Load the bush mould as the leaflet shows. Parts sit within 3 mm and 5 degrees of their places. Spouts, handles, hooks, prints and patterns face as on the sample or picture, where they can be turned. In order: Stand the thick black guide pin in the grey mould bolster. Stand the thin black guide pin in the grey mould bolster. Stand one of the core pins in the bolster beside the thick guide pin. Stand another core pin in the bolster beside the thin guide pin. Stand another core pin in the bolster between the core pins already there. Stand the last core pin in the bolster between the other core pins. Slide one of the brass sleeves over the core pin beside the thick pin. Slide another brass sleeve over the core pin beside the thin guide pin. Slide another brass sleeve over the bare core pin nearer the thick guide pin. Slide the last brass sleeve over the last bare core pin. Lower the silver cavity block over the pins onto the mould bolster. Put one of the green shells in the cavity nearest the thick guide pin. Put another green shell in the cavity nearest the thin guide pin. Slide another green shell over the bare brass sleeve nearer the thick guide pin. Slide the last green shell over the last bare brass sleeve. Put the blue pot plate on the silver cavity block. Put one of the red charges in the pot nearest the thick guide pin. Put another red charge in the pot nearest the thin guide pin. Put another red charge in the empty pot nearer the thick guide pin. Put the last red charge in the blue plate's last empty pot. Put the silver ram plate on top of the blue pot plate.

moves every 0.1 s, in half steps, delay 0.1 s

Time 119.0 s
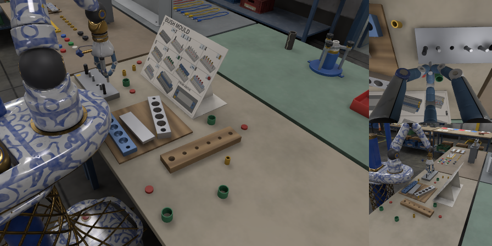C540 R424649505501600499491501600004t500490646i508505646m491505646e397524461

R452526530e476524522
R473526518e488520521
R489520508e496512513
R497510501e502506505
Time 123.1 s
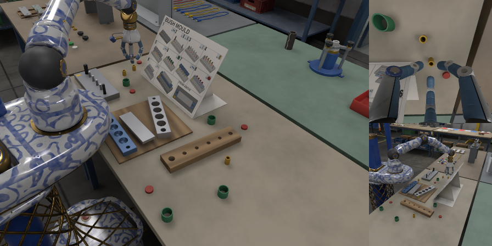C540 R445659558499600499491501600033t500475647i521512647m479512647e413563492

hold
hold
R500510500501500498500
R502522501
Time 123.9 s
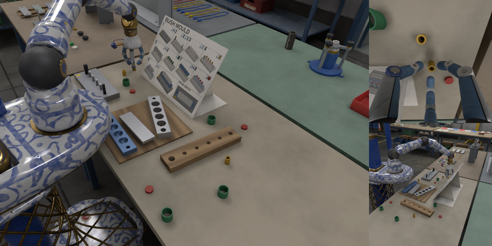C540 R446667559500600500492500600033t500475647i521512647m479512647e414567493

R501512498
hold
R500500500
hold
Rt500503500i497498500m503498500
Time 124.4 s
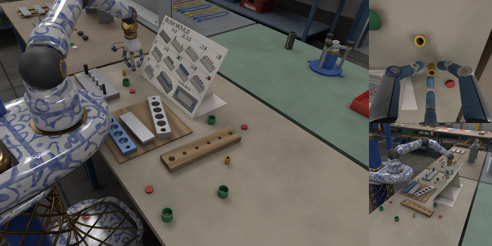C540 R446670559501600500492500600033t500475647i521512647m479512647e414569494

Rt500506500i495497500m504497500
Rm504497500
Rt500506500i495497500m505497500
Rt500506500i495497500m505498500
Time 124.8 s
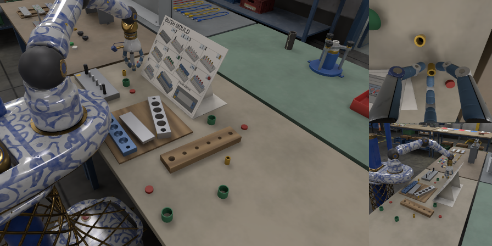C540 R446670559501600500492500600026t500479647i518511647m481510647e414569494

Rt500506500i495497500m505498500
Rt500506500i495497500m505497500
Ri499500499m501500499
Rt500504497i493496496m506497496
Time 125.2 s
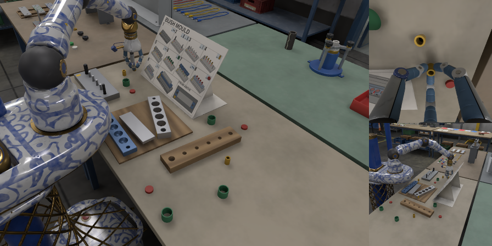C540 R446670559501600500492500600015t500486647i514508648m486508648e414569494

Rt500508495i488493493m512493493
R500498500t500510494i484491491m515491491
R500486500m514491492
R498472499
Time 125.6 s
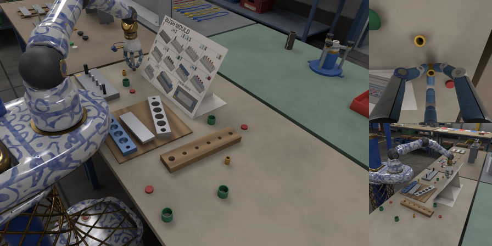C540 R446670559501600500492500600012t500487646i513507647m487508646e414569494

R494458495i486492492m514492493
R485448490500498500500
R461458475499496502500
R439472462499494502500e450446474
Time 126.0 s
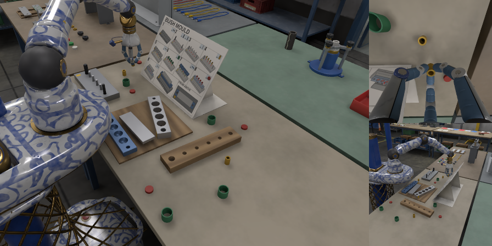C540 R445661558501600500491500600012t500487646i513507647m487507646e412562492

R425478453500492500500e440444469
R419480448500490500500e442444463
R415480446498490499500
R415480446497492501500
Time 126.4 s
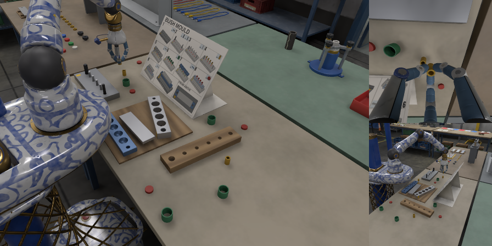C540 R431656549500600501486499599012t500487646i513507647m487507647e400549484

R415480446497492501500
R419480448497492501500
R427484454499492502500
R439490462499494502500
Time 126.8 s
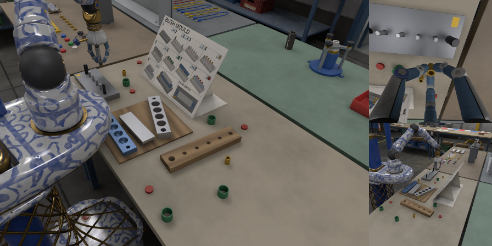C540 R410652536500600501479499598012t500487646i513507647m487507647e390539474

R458500476e474492481
R476508486498498499500
R488508492
hold
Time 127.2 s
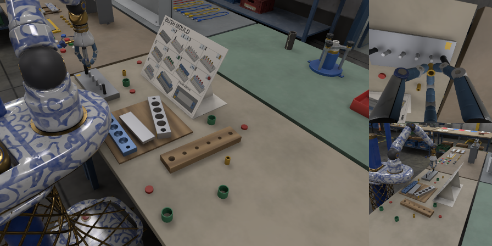C540 R400651529500600500476500597012t500487646i513507647m487507647e385536469

hold
hold
R500512504
R499524506
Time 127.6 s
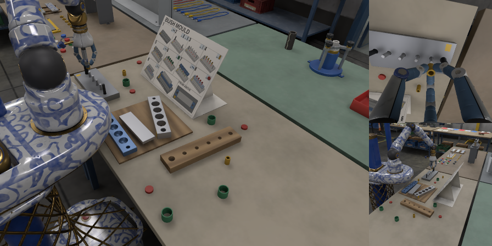C540 R400652529500600500475500597012t500487646i513507647m487507647e385536469

R498528504
R500528500i485493492
R501528498
R500528500
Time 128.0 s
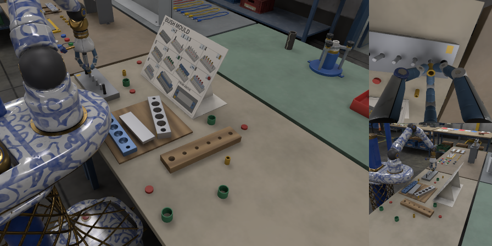C540 R400659530500600500476500597012t500487646i513507647m487507647e384539472

R500524500
R500520500
R500512500
hold
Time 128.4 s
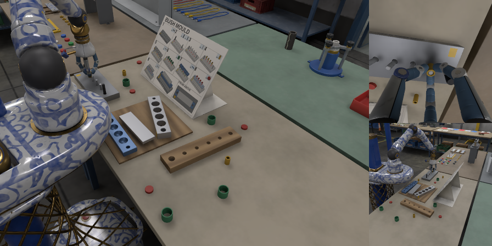C540 R400664530500600500475500597012t500487646i512507647m487507646e385542475

hold
R500500500t500505497i492496496m507496496
R500496500t500500501i499500500m501500500
Rt500499500i501501500m499500500
R500494500t500499500i501501500m499501500
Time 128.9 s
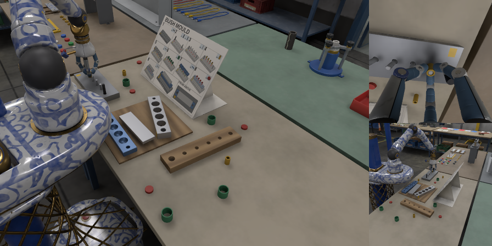C540 R400663530500600500475500597014t500486647i513508647m486508647e385542475

R500484500t500498499i502501499m499501499
R502472501t500498499m498501499
R504456500t500491500i507504500m493504500
R510446503500502500500
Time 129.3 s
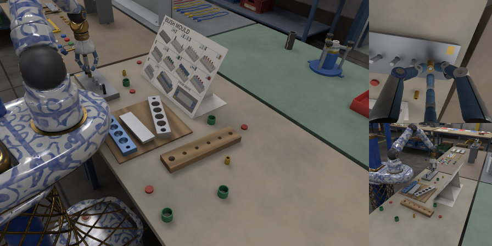C540 R400659530500600500476500597019t500483646i515509646m484509646e385540473

R528460511500506500500
R549480523500510500500e516504512
R571500532500514500500e526520530
R585512536500516500500e536530540
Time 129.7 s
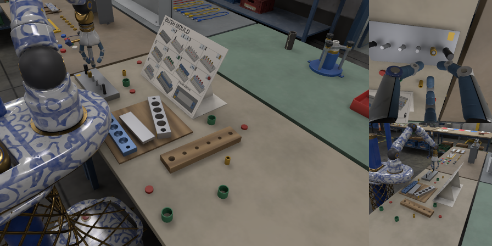C540 R406651533500600500480500598033t500475647i521512647m479512647e388537472

R592516540500516500500e544538543
R589516541500516500500
R578518535500516500500
R565518527500512500500
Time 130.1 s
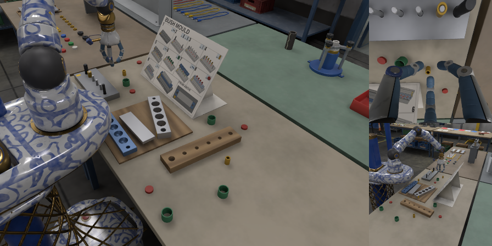C540 R427655542499600499494501600033t500475647i521512647m478512647e397545481

R544518519503508499500
R524518509503504499500
R510510503
R502502501
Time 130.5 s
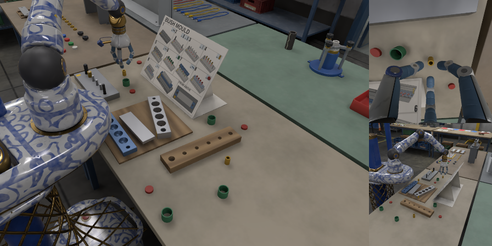C540 R436659546499600500499500600033t500475647i521512647m478512647e403551486

hold
hold
R500510500
R500522500500502500500
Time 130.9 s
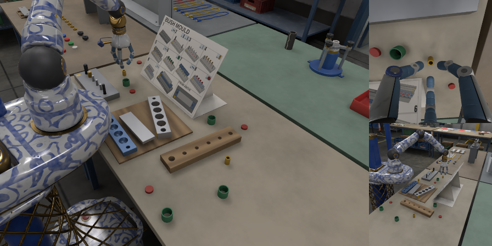C540 R436659546500600500499500600033t500475647i521512647m478512647e404551486

R501534498
R501540498
R500536500
R500524500
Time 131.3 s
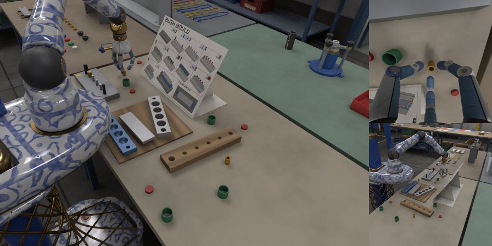C540 R436667546500600500500500600033t500475647i521512647m478512647e404555488

R501512498
hold
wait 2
Rt500506500i495497500m505497500
hold
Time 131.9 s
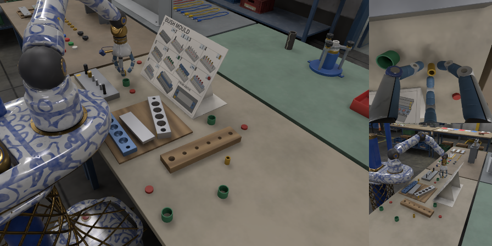C540 R436670546500600500500500600033t500475647i521512647m478512647e405557489

Rt500506500i495497500m505497500
Rt500506500i495497500m505497500
Rt500506500i495497500m505497500
Rt500506500i495497500m505497500
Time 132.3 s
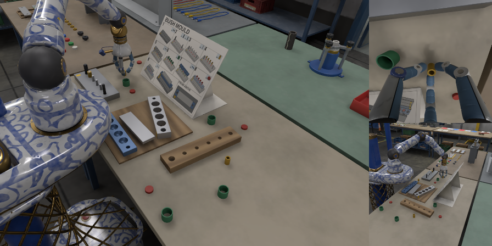C540 R436670546500600500500500600020t500483647i516509647m484509647e405557489

Rt500506500m503499500
Rt500503498i495497497m505498497
Rt500507496i490494494m510494494
Rt500510494i485491491m515491491
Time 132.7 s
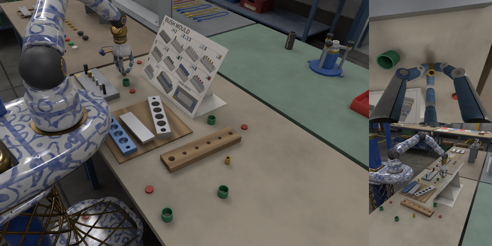C540 R436669546500600500500500600014t500487648i514508648m486508648e405557489

R500492500t500511494i485492491
R500478500
R498464495e486480489
R495452487e482468482
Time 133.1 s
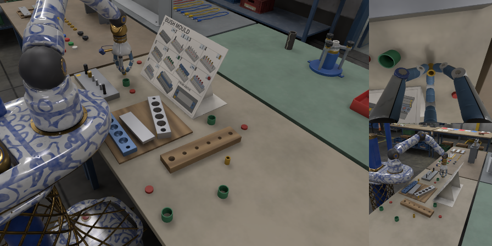C540 R436667546500600500500500600012t500488646i513507647m487507647e405556488

R484452468e481452471
R475462441e477442460
R467472422498500499500e472436451
R463476411
